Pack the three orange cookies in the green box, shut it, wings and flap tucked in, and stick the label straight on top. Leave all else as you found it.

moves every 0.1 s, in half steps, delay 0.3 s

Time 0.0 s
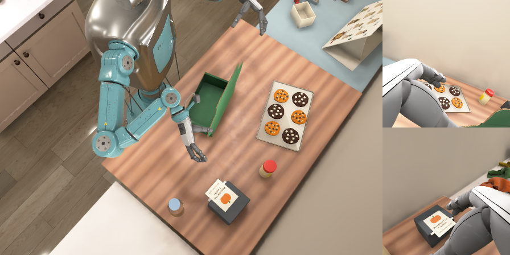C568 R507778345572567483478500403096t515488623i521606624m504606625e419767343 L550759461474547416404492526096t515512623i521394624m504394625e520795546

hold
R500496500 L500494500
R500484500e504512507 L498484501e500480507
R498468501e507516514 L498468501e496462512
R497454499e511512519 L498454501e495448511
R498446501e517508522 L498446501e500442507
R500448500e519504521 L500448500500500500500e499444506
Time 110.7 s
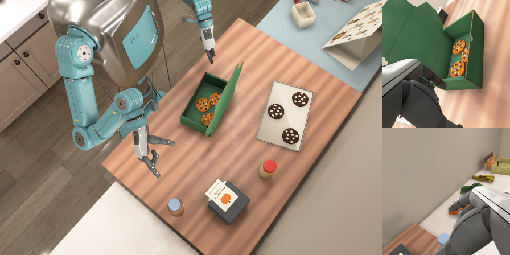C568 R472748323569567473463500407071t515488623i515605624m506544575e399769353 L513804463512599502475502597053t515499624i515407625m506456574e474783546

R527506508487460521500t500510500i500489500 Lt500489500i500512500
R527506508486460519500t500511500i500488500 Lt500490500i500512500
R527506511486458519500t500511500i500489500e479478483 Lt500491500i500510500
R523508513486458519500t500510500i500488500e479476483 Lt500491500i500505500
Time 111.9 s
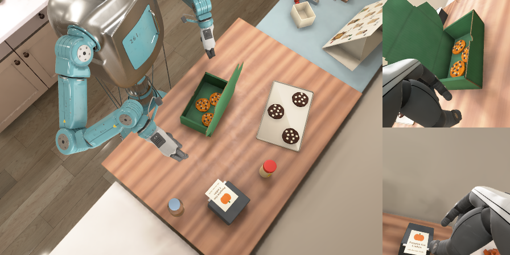C568 R486753332547588501551474418018t515522625i516567626m506544575e390758344 L513804463512599502475502597010t515472624i516437625m506456573e474783546

R516510521483458511500t500501500i500501500m500500501
R516510521483458511500t500506499i500496499m500500499
R514510522483456511500t500498501i499506501m500500501
R514510522483456511500i499504501m500500501
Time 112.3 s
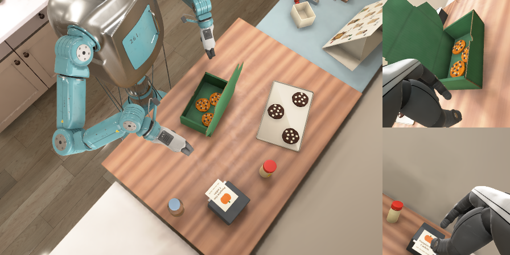C568 R489755335538592503573472438012t515526624i516563624m506544573e390754342 L513804463512599502475502597013t515473625i515434625m507456574e474783546

R514512522484456508500
R514512522484456508500
R513514523484456508500
R513514523484456508500
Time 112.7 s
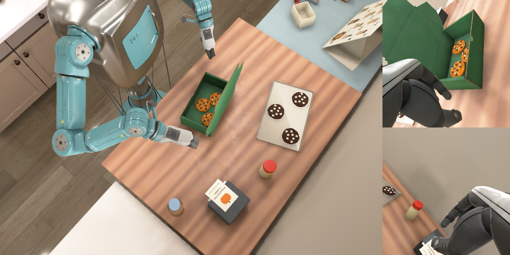C568 R492757340529596502592473471011t515528624i515565625m506544574e391751340 L513804463512599502475502597012t515472625i515434625m507456574e474783546

R512514521484456508500
R510514522484456508500 L502500499500502500500
R510514522484456506500 L507496496502510499500
R510514522484456506500 L514490488504520499500
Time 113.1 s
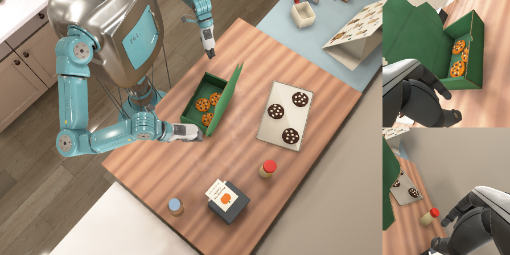C568 R495760345523597499597477505012t515528624i515566625m506544574e395750339 L513804463512599502475502597012t515472625i515434625m507456574e474783546

R509516521486456507500 L522484483506530501500
R509516521486456507500 L529480478507540500500
R507516522484456506500 L532478476508544497500
R506516520484454506500 L532476476508544497500
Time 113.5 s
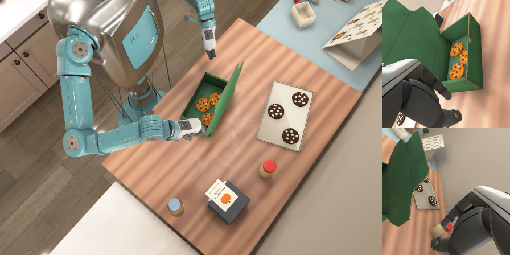C568 R497763349519598495593483534012t515528624i515566625m506544574e401749339 L514803462513599502482500598012t515472625i515434625m507456574e478782545

R506516520486454504500 L529476476508544497500
R508516519486456504500 L529478476508546497500
R507518517486456504500 L532478476507546496500
R507518517487454506500 L532478476507544496500
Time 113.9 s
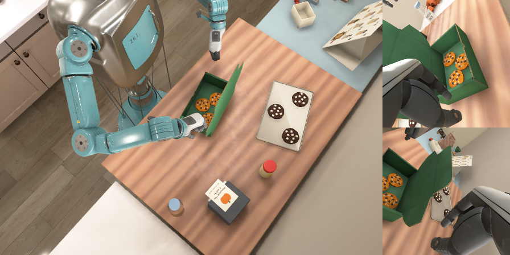C568 R498767354517598489574494567012t515528624i515566625m506544574e408749340 L521798457515599504515494599012t515472625i515434625m507456574e492777539

R507518517489454505500 L529478476506544494500
R508516516488454503500 L529478476506544494500
R510516515489454502500 L530478477504544495500
R510518515489454502500 L530478477504546495500
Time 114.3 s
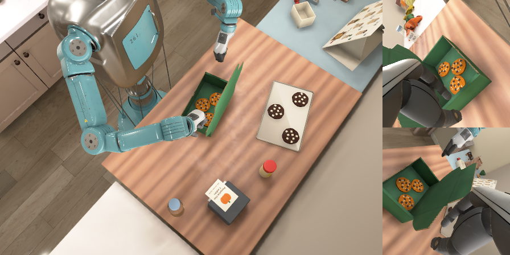C568 R500770357518597486552503585012t515528624i515566625m506544574e416749341 L527794453519598503543489590012t515472625i515434625m507456574e504771530

R512518514489454502500 L530478477504546492500
R511518512487456502500 L530478477503544491500
R512518511487456502500 L530478477502544492500e528456459
R515516512488454501500 L530480477502544492500e528452462
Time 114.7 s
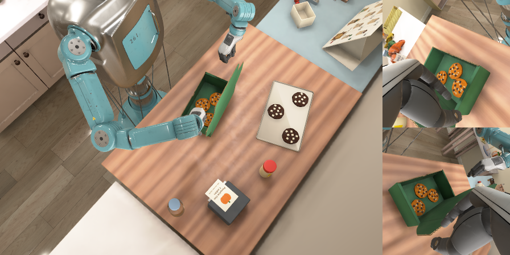C568 R502774361521597485517512598012t515528624i515566625m506544574e424748344 L534789447524597499572483567012t515472625i515434625m507456574e512764520

R518516509488454501500 L530480477502544492500e527448461
R519518507488456501500 L530480480502544492500e524446464
R518514505487460499500 L528480481502540492500e518452466
R515512504490466499500 L523482484500534493500
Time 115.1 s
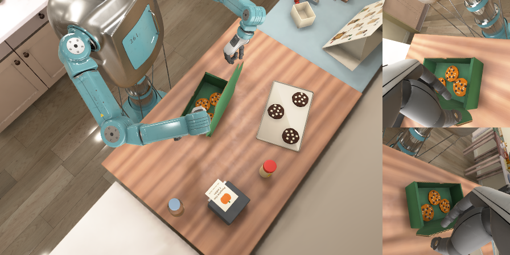C568 R505778363526595484484520597012t515528624i515566625m506544574e432746347 L541785442528596492588477541012t515472625i515434625m507456574e518755511

R509506503493480500500 L512490489499520496500
R504502502497492499500
hold
L500498500
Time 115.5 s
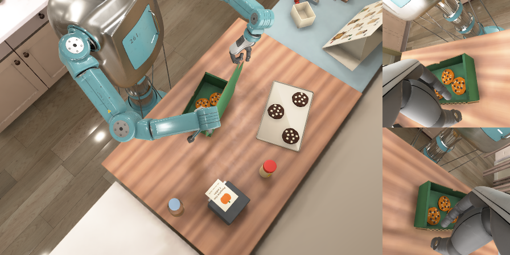C568 R509781364530594485459527587012t515528624i515566625m506544574e439744351 L546781438530594485595472516012t515472625i515434625m507456574e522746504

R500502500 L500502500
R500512500 L498510501498498501500
R499522503498498501500 L496522505498496501500
R499534503 L498534504
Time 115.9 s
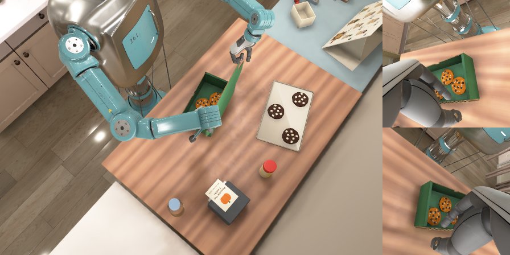C568 R509781364530594485457528586012t515528624i515566625m506544574e440743351 L547781438530594485595472515012t515472625i515434625m507456574e522745503

R501540502 L499540503
R500538500 L500538500
R500528500t500503500i500497500 L498530501t500496500i500503500
R497516502t500505500i500495500 L496516501t500493500i500505500
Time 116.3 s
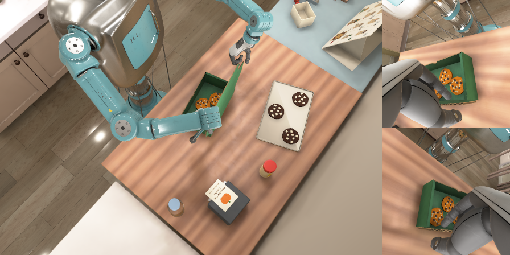C568 R509785365530594484457528585012t515528624i515566625m506544574e440745352 L546785438530594485595472517012t515472625i515434625m507456574e521747504

R495506503 L494506502500498500500i500505500
R491500504502506499500t500504500i501495500 L491502504498494501500t500494500i501505500
R487498509503512498500t500504500i501495500 L484500506497490502500t500494500i501505500
R483500514505518497500t500504500i501495500 L477500506494484502500t500498500i501505500
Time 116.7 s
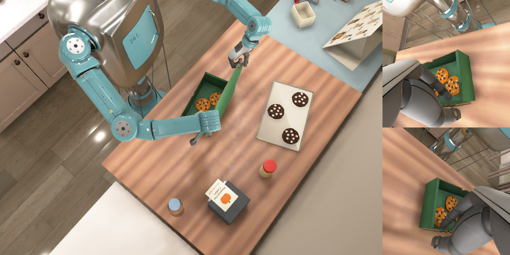C568 R508791365530594484456528585007t515531624i515563626m506544574e439748353 L546791438530594484595472517007t515468625i515437626m507456574e520750505

R482500517508520497500t499504500i500495500 L476500504492480503500t500500499i500505500
R489500509509522496500t499504500i500495500 L488500503493478504500i500505500
R500500500508524494500t500499500i501494500 L502500499492476506500
R506500494509530496500t501507498i501493498m500500499 L511500498492472506500t501490497i501506497m500500499
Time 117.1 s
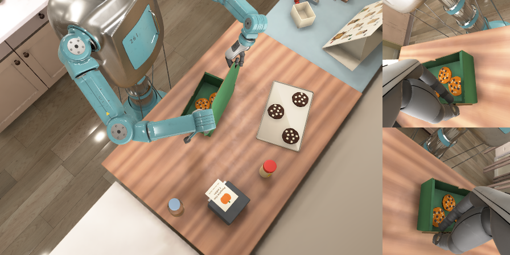C568 R506791367530594484465527590001t516535624i516557626m506544574e435750351 L542791439531594484593474526000t515464625i516443626m507456574e519753509

R506502494511534495500t503515495i502487494m500500497 L511500498489470505500t502482494i502513494m500500497
R501502497513536494500t504522492i503482491 L503500501489468505500t504476492i503518491
R495500503512536492500t505520492m500500497 L494498502489466505500t505480493i504519492m500500497
R492498510512536492500t506519493i504481492m500500497 L488498501489464505500t505482494m500500497
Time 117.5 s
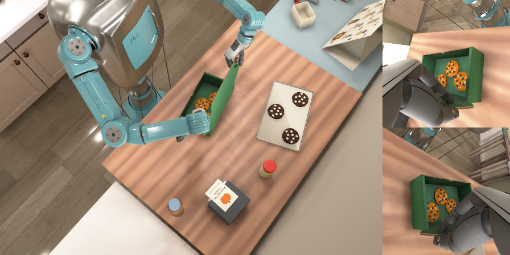C568 R505791367530594484481522596000t514534625i517555626m506544574e431753350 L542791439530594485588479542000t514466624i516445626m507456574e517756513

R490500514510536493500m500500497 L484498501489464505500m500500497
R489500517511536495500m500500497 L481500501489464505500m500500497
R491500518513536494500 L479500497487464506500
R492500520512536492500m500500497 L479500494487464506500i503518492m500500497
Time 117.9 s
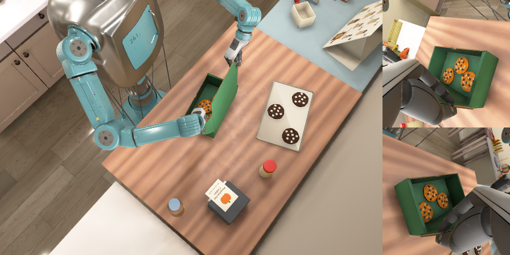C568 R504791368530594485511513599000t512538623i516554625m506544570e423756348 L541791439530594485574487566000t513461624i516445625m507456570e515760519

R493500522512536492500 L478500493487464506500
R495500525512536492500 L476500489489464505500
R497500528511536495500t506519493m500500497 L475500488489464505500t505482493m500500497
R502500535511534495500 L471500478489464505500
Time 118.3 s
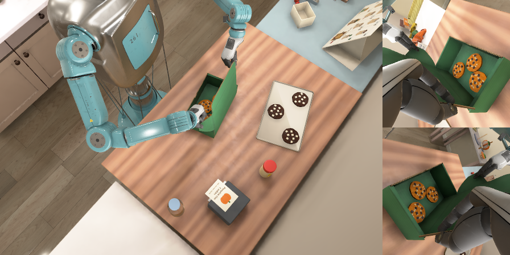C568 R502791372530594484536504593000t513538624i516553625m506544567e415760348 L537791439530594484555496584000t514461624i517446625m507456566e510765525

R506500542510530493500 L470500470489468505500
R512500540t504517493m500501498 L474500465
R516500535502502499500 L479500466498500501500
R512498521 L490498478t501485494i502519491m500499500
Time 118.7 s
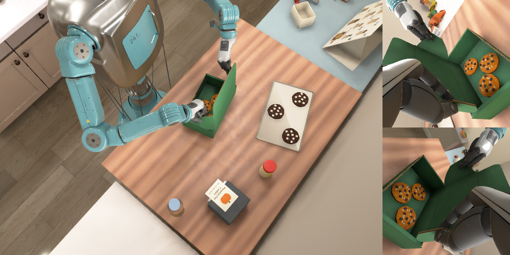C568 R502791378530594484559495581000t516539624i516553625m506544564e410764350 L531791435531594485531505595000t516460624i518446625m507456563e505770527

R506500508498498501500t500515495 L497500492
R499500503
hold
R497500499499498498500 L497500499501502497500
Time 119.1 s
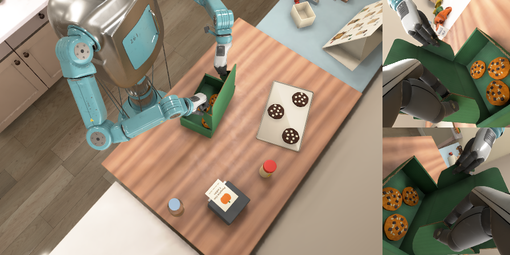C568 R505791384530594485561493579000t519541623i516553625m506545562e412767352 L528791430530594484529507596000t519459623i518446625m507456563e504773523

R488508503495492496500t498514494i503481491 L485508503500508493500
R473518506490486492500 L471518507500514486500
R461530509484482487500 L462530511500518478500
R457540512479478483500 L458538513499520474500
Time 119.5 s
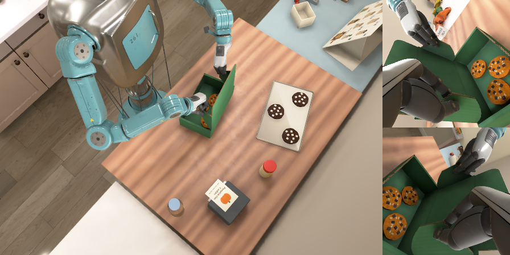C568 R504791384531594484560494580000t519541624i516553625m506545562e412767352 L528791430531594484530506595000t519459623i520447625m507455563e504773523

R458546513478478481500 L458546516497520471500
R463552513477480479500 L463552520496520469500
R465556509476482478500 L470556523498518468500t496485494
R467556505476484478500t496511496i499484493 L478558524498516468500
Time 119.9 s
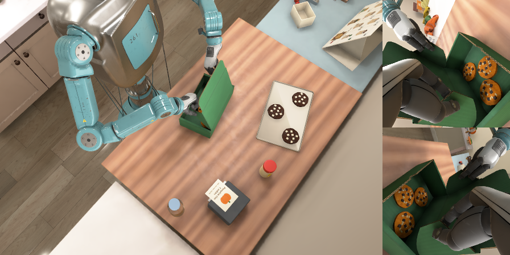C568 R497797386543587477548499588000t520540623i520553625m506545562e403768351 L520797432544587479542501591000t520459623i520447625m507455563e500775528

R474550501478488478500t498504499i499495498 L486554522494512470500
R482542498483492482500t500499500i501501500 L491544518495508474500
R491524497491496489500i503501500 L496528512497504485500
Rt501498500i502502500
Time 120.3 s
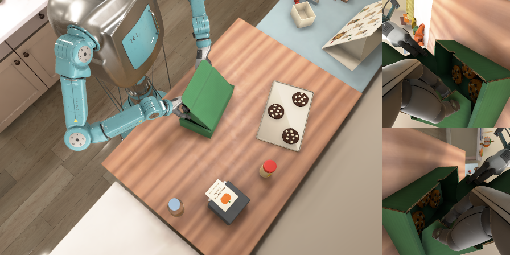C568 R490807388559574470538507592000t520540623i518553625m506545562e390769352 L515807436559575470552493585000t520459623i520447625m507455563e492777539

Rt501498500i501502500
R500500500t499494500i500507500m500499502 L500504500
Rt497491500i498508500m500499506
Rt496493500i498507500
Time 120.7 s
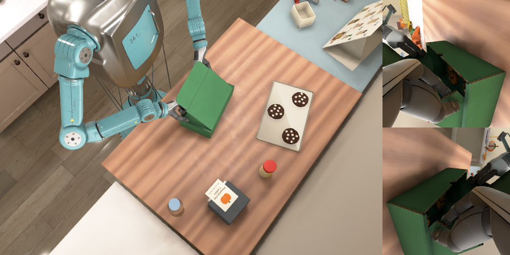C568 R488811387565568467536510593000t520537624i520555625m506545562e385769354 L514811438565568466554490584000t519459623i520447625m507455563e488778544

Rt496497500i497504500m500500506
Ri497502500m500500506
R497498499i497501500m500500505
R487488502i499501500m500500502
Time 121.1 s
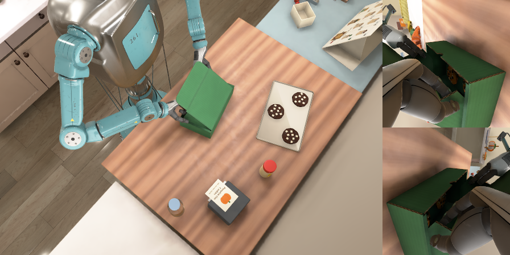C568 R488811387565568467536510593009t518529624i519563625m506544568e385769354 L514811438565568466553490584000t519459623i520447625m507455563e488778544

R472476502502498499500i499500500m500500502
R452462489507490496500
R439452473510484493500
R454450461511484495500
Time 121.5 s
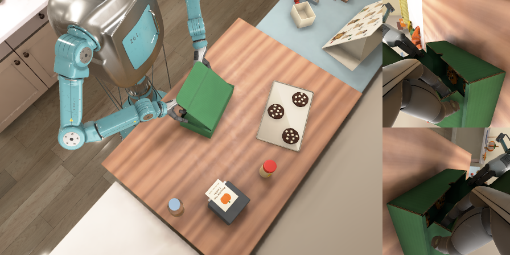C568 R487810387565568467536510593009t516530624i516564625m506544573e384768353 L514811438565568466554490584000t519459623i520447625m507455563e488778544

R480454456512486499500
R497458452511488502500t500498500i500502500 L501504502t497486495i500519491
R530458463511496505500t500492500i500507500e526468481
R572458478511504512500t500487500i500512500e562524492
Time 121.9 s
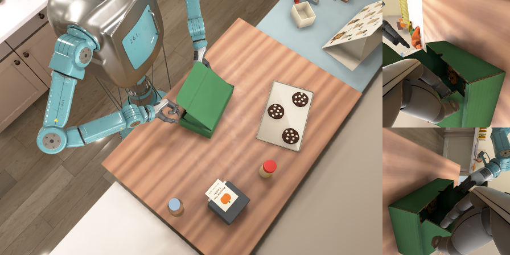C568 R477800382570568479527503596009t516530624i515564625m506544574e375750343 L514811438565568466554490584000t519459623i520447625m507455563e488778544

R603476496507510517500t500483500i500516500
R611502508506512520500t500482500i500518500
R605530517505514518500t500486500i500514500
R594552519504512517500
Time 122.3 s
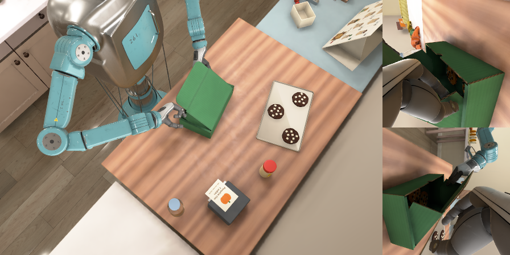C568 R486792376566573485525497597022t516521624i515573625m506544574e381743338 L514811438565568467553490584000t518459624i517447625m507455563e487778544

R588566520504512517500
R588568520504512517500
R584568521504514517500
R573570523503514515500 Lt498488495i503518492
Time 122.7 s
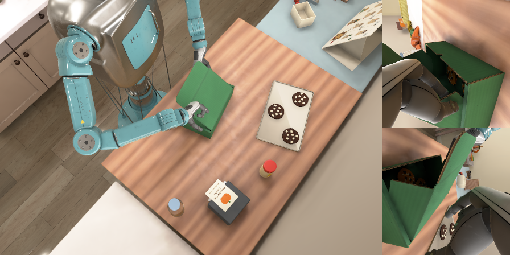C568 R507799379554582482534498594046t515505624i515589626m506544574e404757344 L514811438565568467553490584000t518459623i516447625m507455563e487778544

R547562519502510511500 Lt499495498i501508497
R516550516501506504500 Lt500501500i499500500
R498532508 Li498499500
Lt499502500i499499500
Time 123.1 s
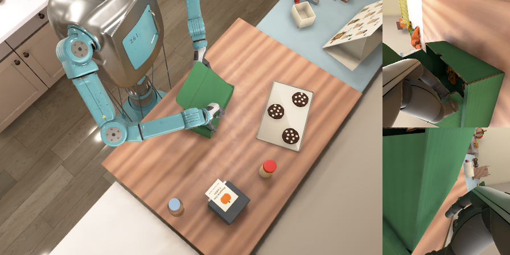C568 R523814384542588481542500591047t516504624i515589626m506544574e424764354 L514811438565568467553490584000t518459623i519446625m507455563e487778544

R500504500500500500500 Lt500502500i500498499
R500502500 Lt500504500i499497499
Lt499509500i499490499m500502503
Li499491501m500502505
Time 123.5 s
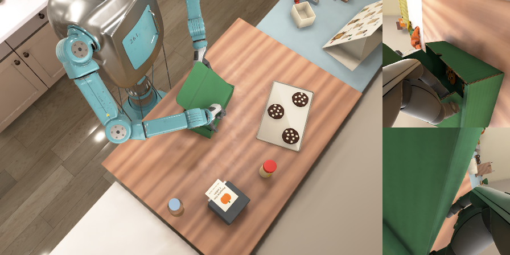C568 R523819385541589480544500590047t516504624i515589626m506544574e427766358 L514811438565568467553490584000t517461624i516444625m507455563e488778544

Lt498507501m500501507
hold
Rt499500501 Lm500500504
Lm499500504
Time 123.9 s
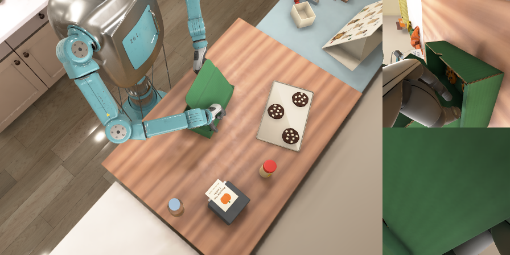C568 R524819385541589480544500590047t516504624i515589626m506544574e427766358 L514811438565568467553490584008t517469624i515436625m507457567e488778544

Rt499501500 Lm499499504
Rt500502500i500498500 L494492502m499499505
Rt501508500i500492500m500500498 L483480507503504501500m500499505
Rt501515500i501484500m500500497 L474466508508512504500m500500502
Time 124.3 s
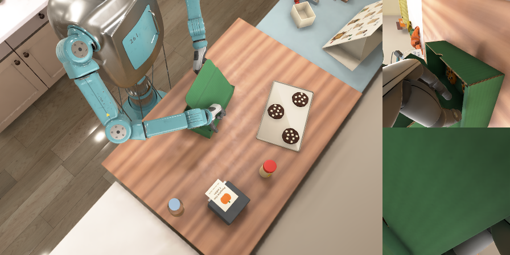C568 R523819385541589480544500590048t515504625i515589626m506544574e427766358 L514811438565568467554490584011t515472625i515434626m506457572e488778544

Ri501487500m500500497 L467456505513520506500m500500499
Rt500505500i500496500m500500497 L466454499519526507500
Rt500496500i500505500m500500497 L468456492522528507500t500498500i500502500
Rt500492500i499508500m500500497 L472458487522528507500t500494500i500506500
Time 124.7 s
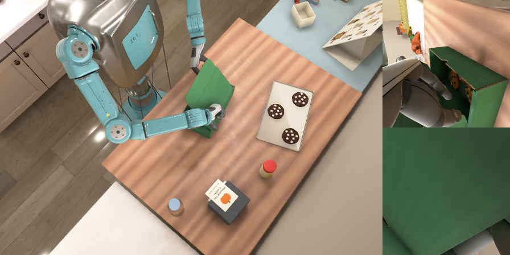C568 R523819385541589480544500590037t515511625i516582626m506544572e427766358 L511807439563570466557489582012t515472625i515434626m506456576e489777544

Rt500493500i499508500m500500497 L474458483522528504500
Rt500495500 L472456480523530502500t500494500i501506500
Ri500501500m500500503 L472452476523530502500t500495500i501506500
Rt500495500i500504500m500500506 L468450471522528500500t500495500i501506500
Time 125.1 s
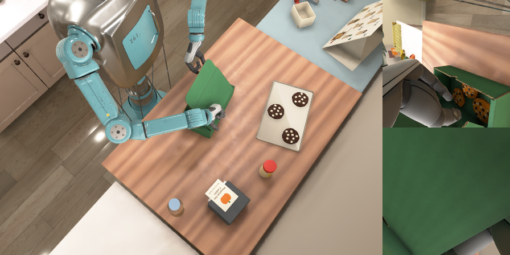C568 R523819385541589480544500590035t515512625i516581626m506544568e427766358 L503797438552578465573480565007t515469625i515438626m506456575e500772538

Rt500494499i500505500m500500506 L469446468523528499500t499495500i500506500
Rt500494499m500500504 L468444466522528497500t499494499i500506499
Rt500495499 L471444464523528494500t500498499i500503499
L474446462523528494500t501492497i502509497m500500498
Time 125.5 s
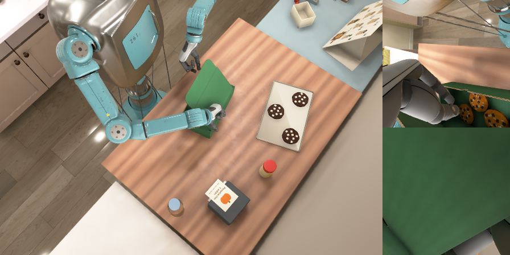C568 R524819385541589480544500590043t515507625i515586626m506544571e427766358 L497788433545583468585471544000t516463625i516445626m506456575e509767521

L481446460522528493500t501495498i501506498m500500497e520432407
L491454458521528491500i501505499m500500497e519418420
Rt500501500 L502464453519528489500t500496499m500500497e514412428
L511478455517524489500m500500497e507424442
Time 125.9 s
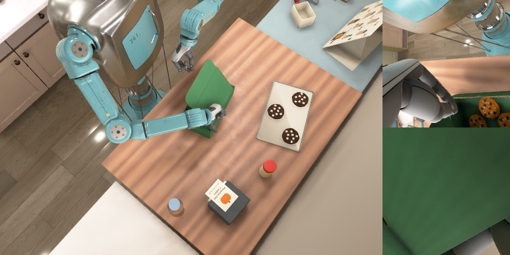C568 R523819385541589480544500590049t515502624i515589626m506544574e427766358 L491777426542586473590463523000t515460624i517448625m506456574e515758500

Rt500502501 L518490462512518492500m500500497e502440460
Rt500502501 L515496476507510496500i500503499e501462480
Rt500502501
hold
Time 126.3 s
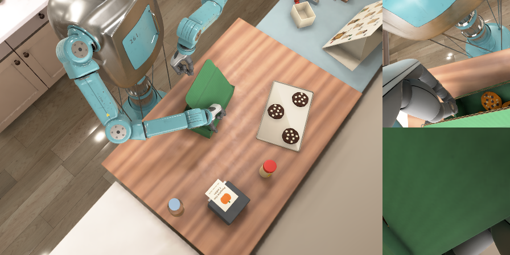C568 R523819385541589480544500590049t515502624i515589626m506544574e427766358 L492769416544587477589454497000t515460624i517449626m506456570e518741484

Rt500501500 Li501503499
hold
hold
Rt500500499 L504504499t500496499i500501500m500500501
R497500499500502500500 L508512497t500497499m500500502e504492502
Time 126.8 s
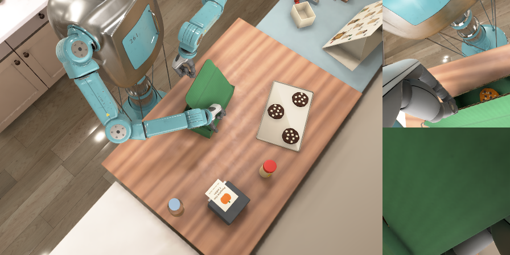C568 R523819385541589480544500590047t515504625i515589626m506544574e427766358 L493769414545587478588453494000t515460624i517450625m506456568e518736482

L514518496500502500500t500496499e506492506
R497502499500504500500 L516520494t501495498i501503499e506494508
L504524499m500500499e502502506
L488528508t501495498i501504498
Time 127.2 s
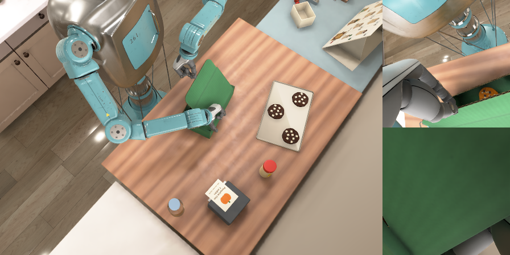C568 R523819385541589480545500590047t515505624i515589626m506544574e426766358 L494771414545587478588453494000t515461624i517449626m506456570e518735482

L481534511t501492498i501505498
R500502500 L479538512i500505498
L477544513499500498500t501491498
L476548514498500497500
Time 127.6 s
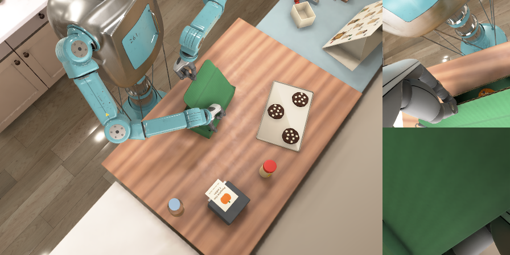C568 R523819385540589479546500589047t515505624i514589626m506544574e426766358 L493775414544587477588453493000t515461624i518451625m506456569e519735483

Ri502500500 L479554512498498494500t502489497i501505498
R498502501499498498500 L484558508496498491500i501506498
R498502501497498495500t500500501 L492562506489496488500
R495502503494498492500 L499564503484490484500
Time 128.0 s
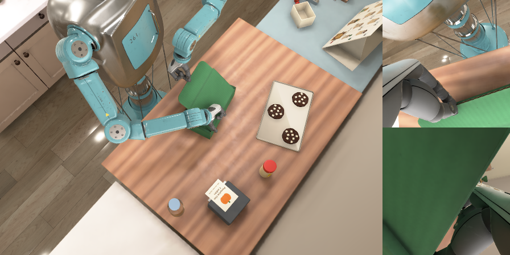C568 R523819385540589479546500589047t515505624i514589626m506544574e426767358 L487783417546586476587452493000t514461625i517452625m506456569e518740485

R493504507493498490500t501500501i503501500 L511560498479484483500t501491498
R491504508495498489500 L519554489473480484500t501492498
R491504508496496491500t503500500i505501500 L526546485471478488500e489548538
R493504507496496493500 L523536487469476494500t502497499i500502499m500500501
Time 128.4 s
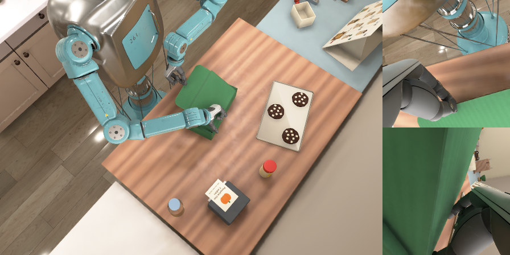C568 R524818384545586476547500588047t513504625i513588625m506544574e425767358 L484794419554579472583444501000t514458624i518450625m506456569e516747487

R493504504497496495500i504501500 L519526489469474497500t502498500m500500502
R493506504497498495500t503500500 L518522491468474499500t502499500i499501500
R495506503497498495500i503502500 L518520491468474502500t502499500i499500500m500500502
R495506503497498495500t502501500 L518518491468476502500m500500502
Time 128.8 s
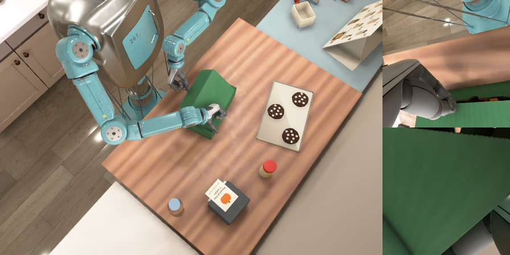C568 R524818384550583474547500588047t514504625i515588625m506544574e422768357 L488801417563570467577441523000t513457624i518450625m506456569e514755494

L518516491468476502500t503492498i501507498
R495506503496498498500 L519514489469476504500t503488496i502511496m500500499
R495506503496498498500t501500499i502502500 L518512491470478506500i502510496m500500497
R495506503498498497500 L519508492473482503500t503498500i500501500m500500498
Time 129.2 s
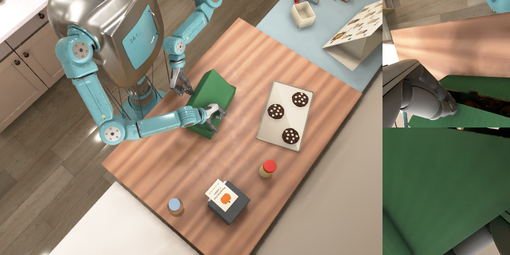C568 R524818384554580472547499589047t516504625i516589625m506544574e420769358 L491805414570562464570451551000t513459625i517448626m506457572e511763502

Rt500500499 L514504496482488502500i500499501m500500501
Ri501502500 Lt503499500m500500503
Rt500499500 Lt503496498i501503499
L504502499t503490496i502511496m501500500
